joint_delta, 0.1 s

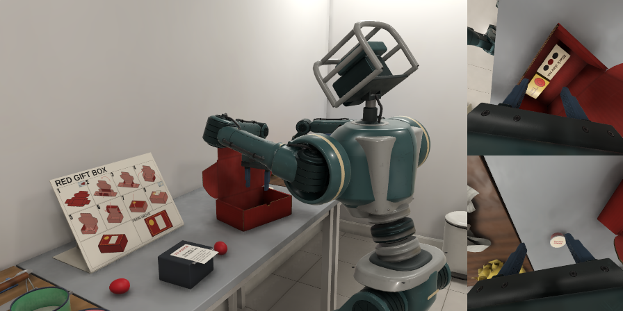R joints 89 49 -90 76 88 -71 6, 602 -308 896, 27 11 -95, -36 93 1, 77. L joints 104 13 -105 86 103 -78 1, 478 9 921, 4 -1 -100, 93 36 4, 65. Torso joints 331. Base. Camera -602 1022 1390, 75 -62 -23, -64 -76 -2

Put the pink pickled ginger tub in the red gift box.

R478418510383512540409500 L530585483589494514660500
